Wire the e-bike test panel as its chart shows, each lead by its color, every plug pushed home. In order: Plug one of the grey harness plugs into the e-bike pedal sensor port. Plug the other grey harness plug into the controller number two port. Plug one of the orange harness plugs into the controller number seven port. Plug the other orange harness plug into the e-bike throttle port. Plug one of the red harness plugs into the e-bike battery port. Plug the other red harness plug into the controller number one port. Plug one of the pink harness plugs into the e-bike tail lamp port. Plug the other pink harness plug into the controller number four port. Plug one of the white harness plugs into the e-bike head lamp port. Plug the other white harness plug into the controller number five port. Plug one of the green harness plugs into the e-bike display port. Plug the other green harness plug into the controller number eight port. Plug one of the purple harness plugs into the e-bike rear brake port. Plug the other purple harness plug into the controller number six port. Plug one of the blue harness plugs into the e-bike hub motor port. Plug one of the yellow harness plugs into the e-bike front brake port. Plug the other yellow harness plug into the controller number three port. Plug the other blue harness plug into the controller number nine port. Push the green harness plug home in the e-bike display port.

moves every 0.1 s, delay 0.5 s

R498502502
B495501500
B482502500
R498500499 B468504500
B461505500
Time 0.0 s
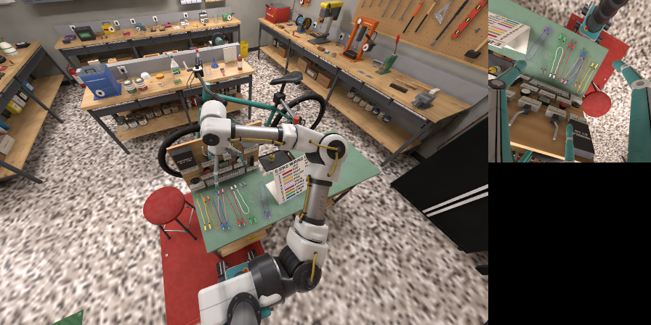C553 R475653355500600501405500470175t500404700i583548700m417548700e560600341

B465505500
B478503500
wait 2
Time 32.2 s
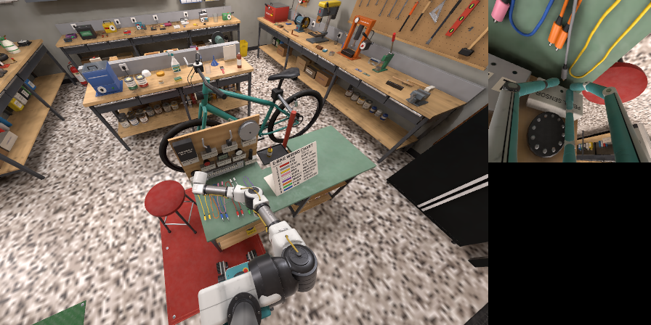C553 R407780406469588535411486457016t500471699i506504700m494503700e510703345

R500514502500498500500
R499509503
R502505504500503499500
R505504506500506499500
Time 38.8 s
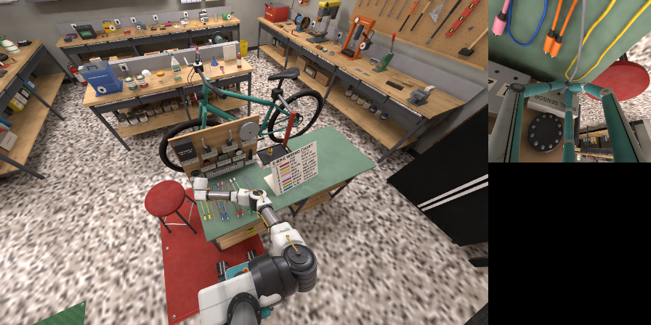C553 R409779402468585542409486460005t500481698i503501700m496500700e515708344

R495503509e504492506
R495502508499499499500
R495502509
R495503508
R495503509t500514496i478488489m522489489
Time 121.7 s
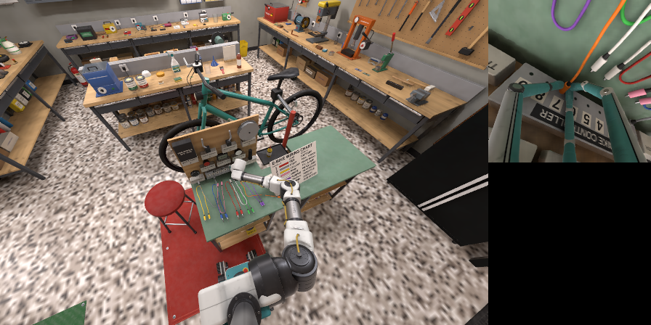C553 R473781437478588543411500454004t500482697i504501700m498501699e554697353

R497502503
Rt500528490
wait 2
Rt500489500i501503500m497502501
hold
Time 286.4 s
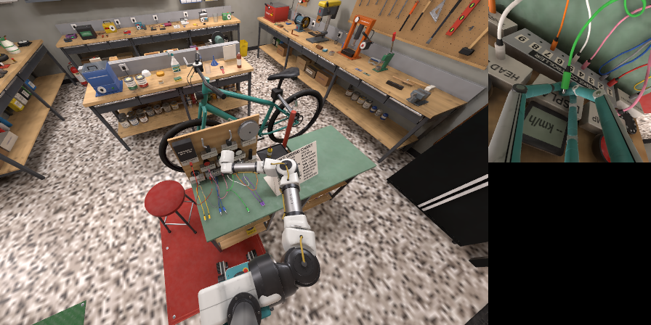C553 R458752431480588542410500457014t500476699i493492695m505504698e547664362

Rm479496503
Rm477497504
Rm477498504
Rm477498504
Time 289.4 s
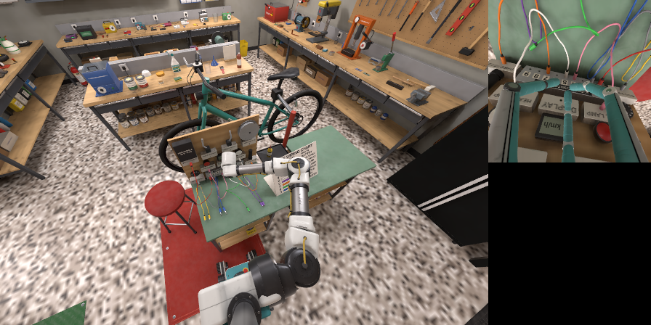C553 R468744408488594531401486503018t500471700i506503699m489502701e560659360

R528532470488560491500e511511497
R529534471490560489500e511510497
R528535471492560485500
R528536471494559483500
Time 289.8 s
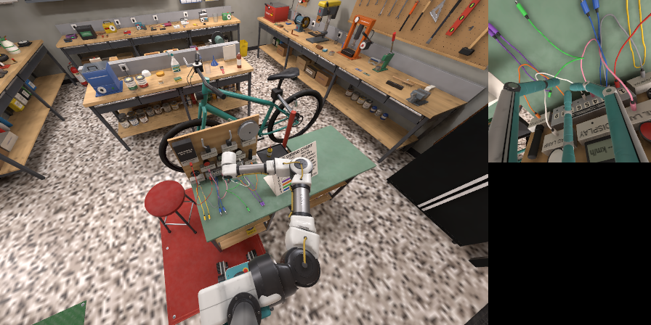C553 R477747393500599513427491568018t500471700i506503699m489502701e560661360

R527536471496558480500
R527536472498556478500e506512497
R525534475499552477500
R522531478501545478500
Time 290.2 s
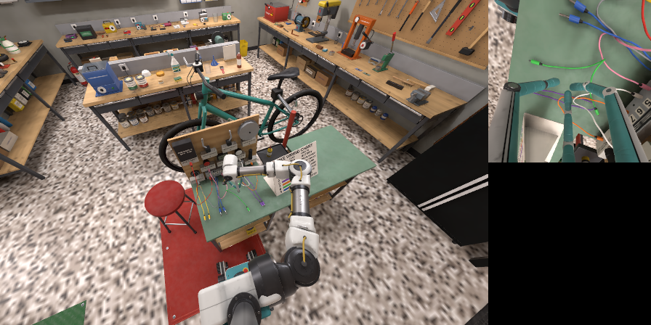C553 R488757381513599494489507599018t500471700i506503699m489502701e560665360

R516524484501534482500
R511518489501523487500
R505510495501513492500
hold
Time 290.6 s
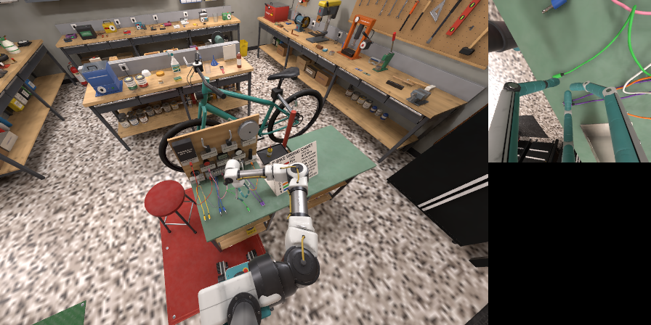C553 R499768369525594476555506583018t500471700i506503699m489502701e558671359

hold
hold
hold
R498508501
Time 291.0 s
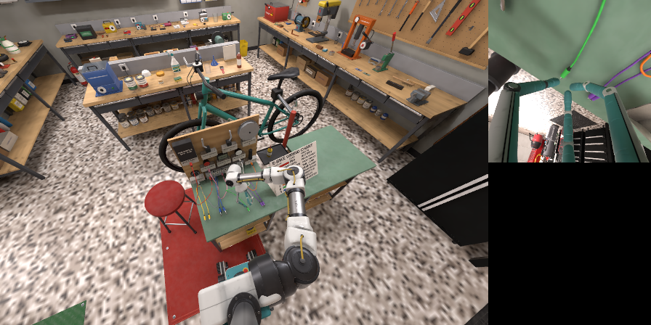C553 R505776363532588466583492556018t500471700i506503699m489502701e556675359

R498514500500501500500
R498521498500502501500
R499524499500503501500
R499523499
R499520500
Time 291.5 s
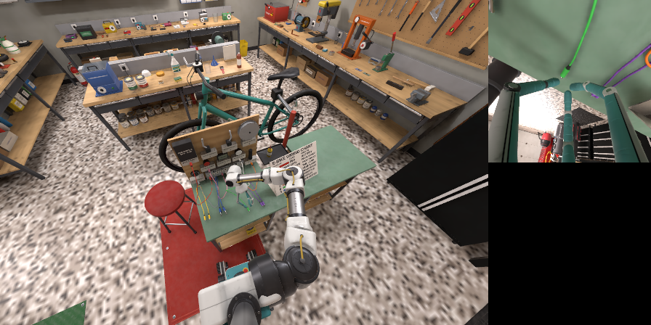C553 R506776362533588465584489553018t500471700i506503699m489502701e556676359

R498516501
R498514501e509498499
R498510502
hold
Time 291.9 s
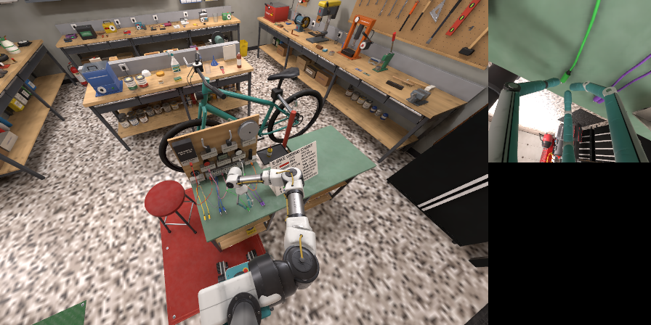C553 R506782361531588464586490551018t500471700i506503699m489502701e556680358

R499504502t500499500
Rt500498500
Rt500497501
Rt500497501
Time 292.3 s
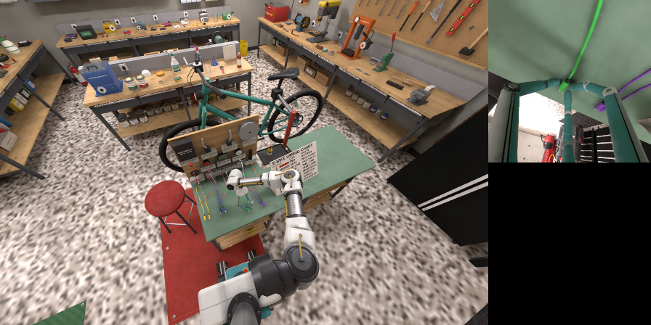C553 R506787361531588464586490550018t500471699i506503699m489502701e554681358

Rt500504501i496498500m509499499
Rt500504500
Rt500505500
R500505502t500505500
R500506502
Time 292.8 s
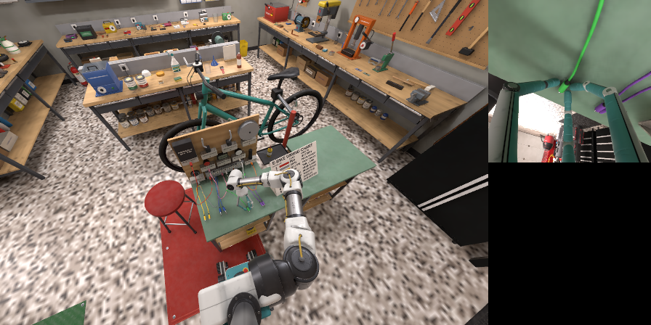C553 R506787361531588464586491551018t500472699i506503699m489502701e554681358

R500507502t500504500
Rt500505500
R500507502
Rt500503499i493496497m510496496
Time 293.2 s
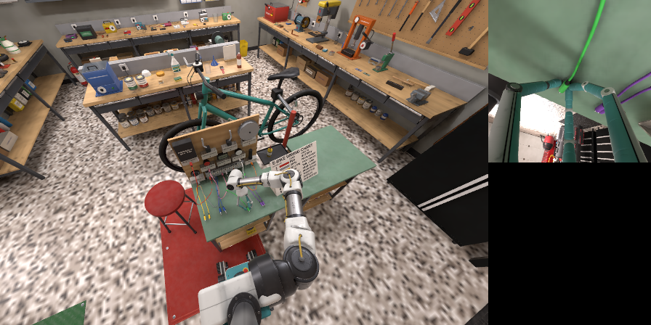C553 R506787361531588464586491551010t500477699i504502700m494501701e555681358

Rt500510496i484490492m519490491
Rt500517494i476486487m527486486
Rt500518495i475486487m528486486
Rt500517495
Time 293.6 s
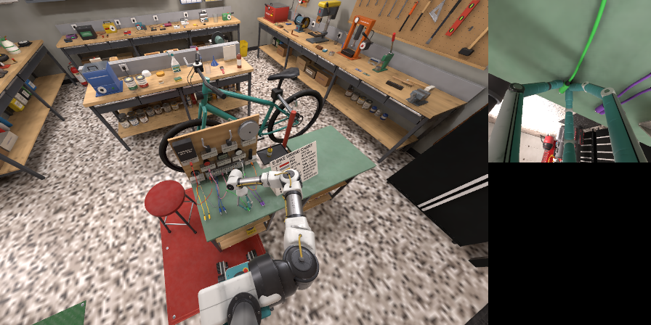C553 R505788362530588464586491551008t500479699i504503700m494502701e555682359

Rm527486486
hold
hold
R500504502
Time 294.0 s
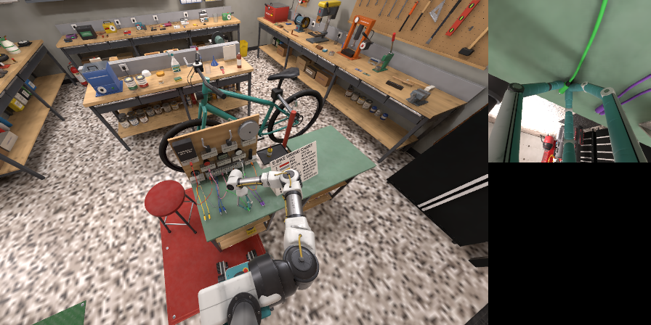C553 R506788362531588464586491551005t500481698i503501699m496501700e554682359

R500502502
hold
R500501502
R500500501
R500498502
R500493505500502500500t500510498i483490492m520491491
R502488510500505500500
R508487521500510500500t500511497
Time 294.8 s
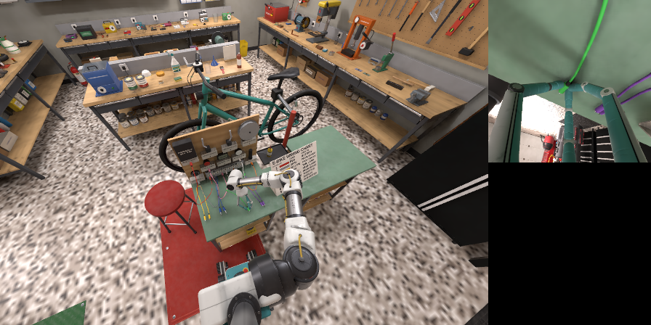C553 R506788361531588464586491550005t500481698i503501699m495500700e555682358

R515490531500513500500
R520495540499515501500
R521500544499515501500
R522504544499514500500
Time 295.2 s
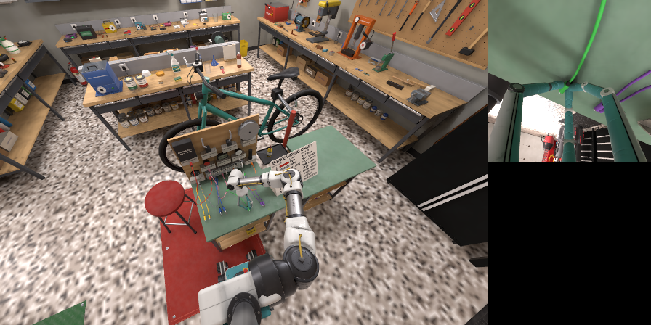C553 R506786362530588464586491549005t500480698i503501699m495500700e556680358

R520505542499512500500
R516506534500509500500
R511508525500506500500
R505510515e510496499
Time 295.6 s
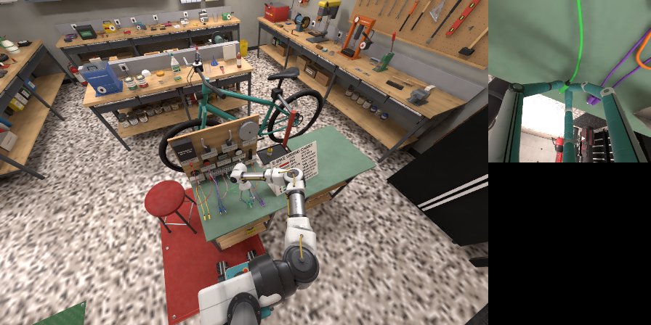C553 R511782371524588459593492536005t500480698i503501699m496500700e559679358

R502511508
R499509505
R499506503
hold
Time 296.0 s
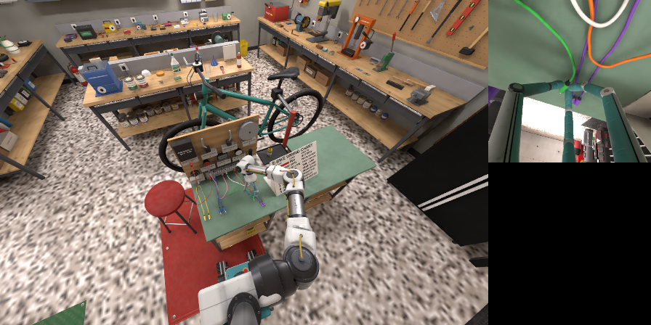C553 R517783383517588455597493523005t500480698i503501699m496500700e556681357

hold
R499503503t500510498i484492493m518492492
R500503503t500507499i488494495m515494494
R500504503t500505499i490495496m512495495
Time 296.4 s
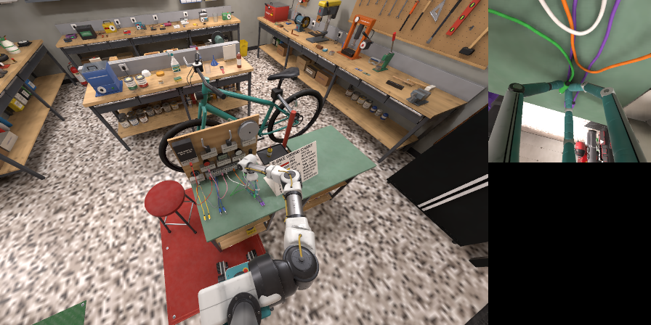C553 R518786385517588455597492521005t500480698i503501699m496500700e554682358

R500505503t500503499i492496497m510496496
R499505503t500503499i493497497m509497496
R498505503t500503499i494497498m508497497
R498505503
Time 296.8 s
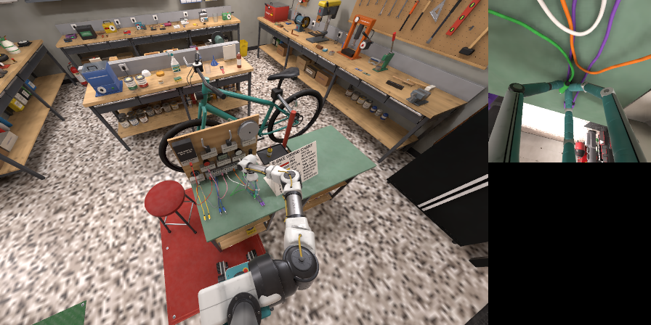C553 R518786385517588455597492521006t500480699i503501699m496500700e554682357

Ri494497498
Rt500502500m508497497
Ri495497498m508498497
hold
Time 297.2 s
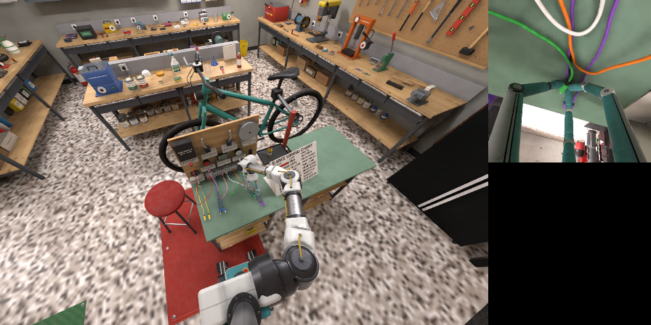C553 R519787386517588455597492521007t500479699i504501700m495501700e554683358

Ri495498498
Rt500502499m507498497
hold
hold
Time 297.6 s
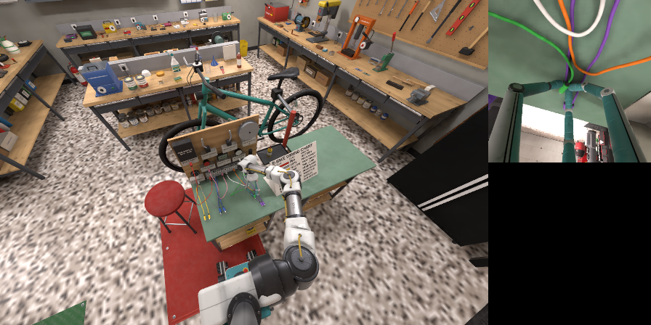C553 R518787386517588455597492521008t500478699i504501700m495501700e554683358

Rm507498498
hold
hold
hold
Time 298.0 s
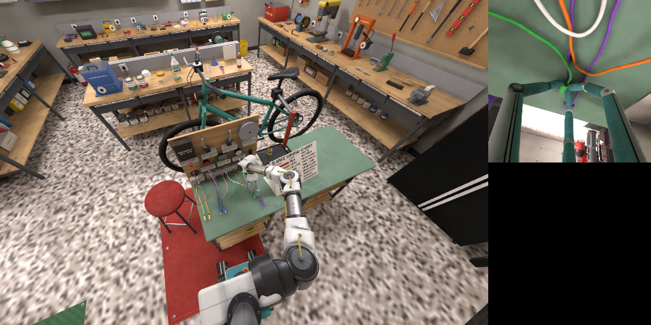C553 R518788386517588455597492521008t500478699i504501700m495501700e554683357

R499497503t500506498i490496496m511495495
R498491502t500511497i485492493m517492492
R496481498501495503500t500513496i481490491m520490490
R493473493502488507500
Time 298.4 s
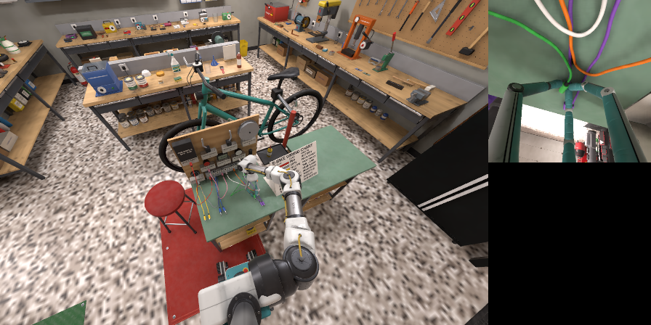C553 R518788386517588455597492521008t500478699i504501700m495501700e554683357

R490460487505476514500
R487449481507466518500t500513496i480490491m521490490e565458488
R484440477508459520500t500515496i478489490m523488489
R482437475509455520500t500517495i476487488m525487487
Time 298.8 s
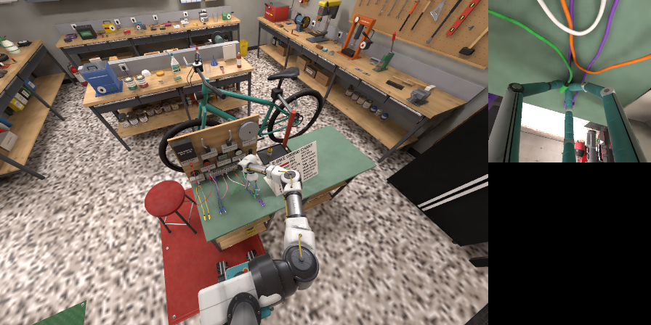C553 R518783385517588456597494524006t500480698i504501699m496500700e556681357

R479436477510452518500i475487487m527486486
R475435479511450516500t500517495
R471433483512448514500e531467486
R468432485513447512500e523466488
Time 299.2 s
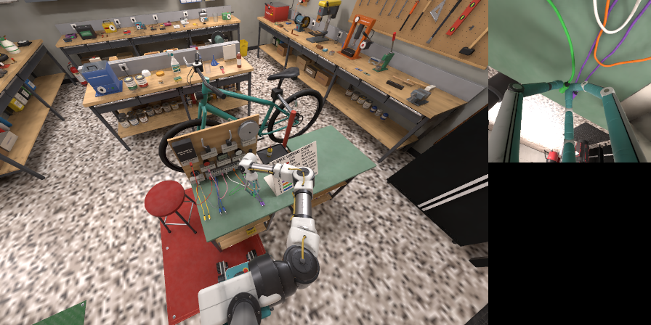C553 R514768380513594468584507554005t500480698i504501699m496501700e571670356

R466431488514446509500
R466432488515446506500
R467432490517446503500
R469432490518447500500
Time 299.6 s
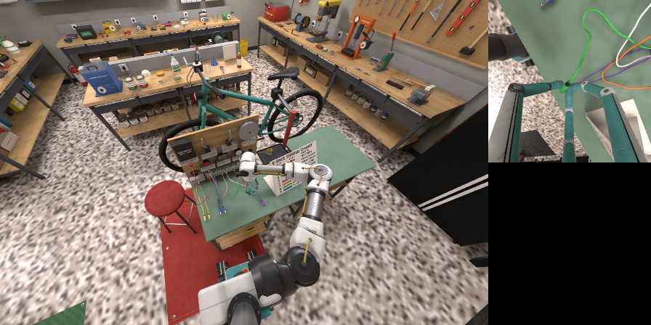C553 R506746374507599488537509592005t500481698i504501699m496501700e582660352

R474435493518450498500e505467493
R479439495517454496500e505467492
R485443498516458494500e508468490
R489444500516460492500e510471489
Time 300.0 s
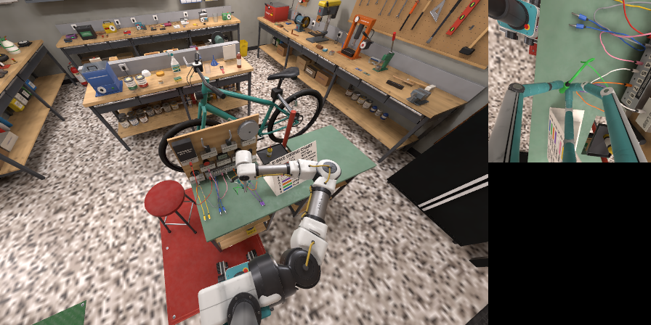C553 R495722371499600508474491596005t500481698i504501699m496501700e583650351

R492444502517461491500t500511497i482491492m519490491e511471487
R493444502517462490500e512472486
R494444503518463488500e510472486
R494445503518464487500e510472485
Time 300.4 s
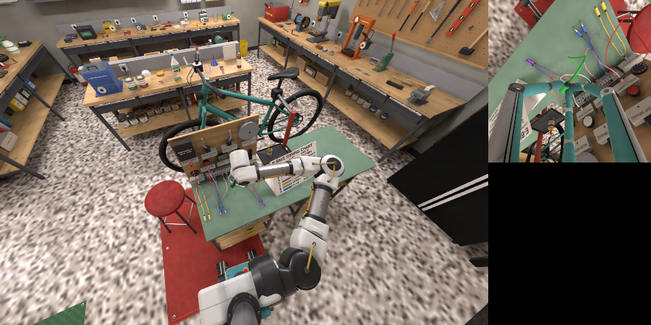C553 R487700370492596527427476564005t500481698i504501699m496501700e582640351

R494446503519465485500
R494448503518468485500
R494457502515474487500
R495468502512481490500
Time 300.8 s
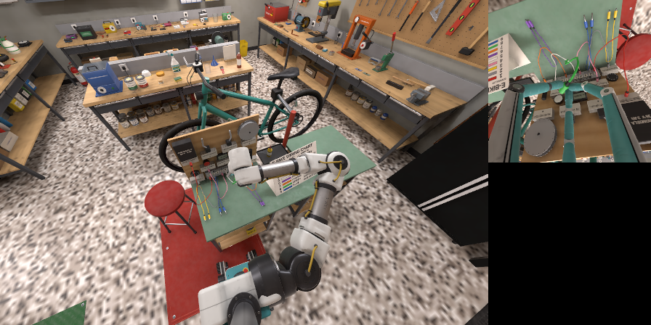C553 R485677371486589544403478514005t500480698i504501700m496501700e582632349

R496483502507489494500
R497492502
hold
hold
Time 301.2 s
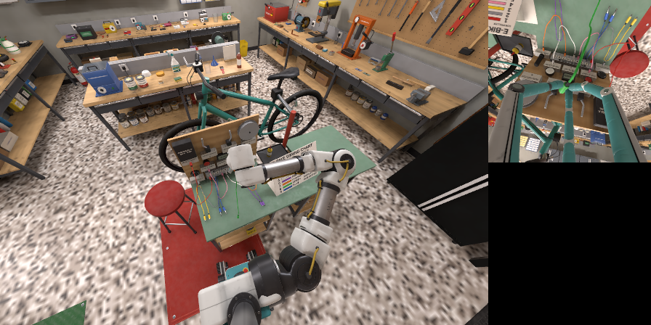C553 R483660373482581555403495476005t500480698i504501700m496501700e582625347

hold
hold
hold
R497501500
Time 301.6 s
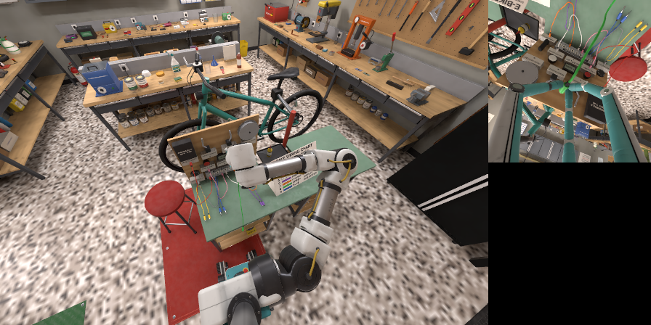C553 R483657373481579558405500469005t500480698i504501700m496501700e582624346

R496501500
hold
R497500501
hold
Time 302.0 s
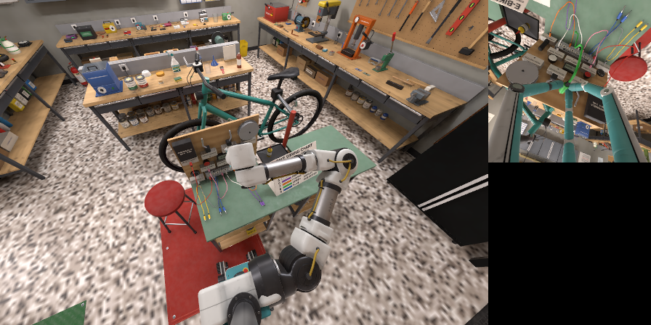C553 R483656373481579558405500469005t500480698i504501700m496501700e582624346

hold
hold
hold
hold
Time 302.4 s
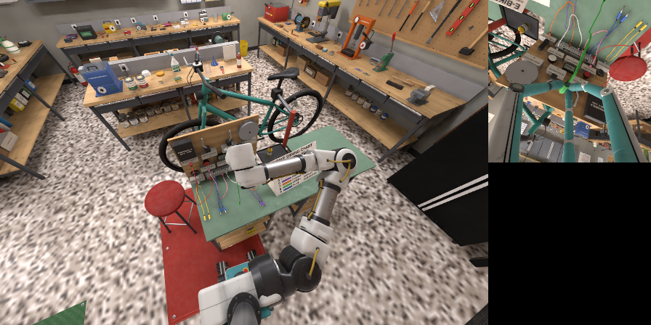C553 R483657373481579558405500469005t500480698i504501700m496501700e582623346

hold
hold
hold
hold
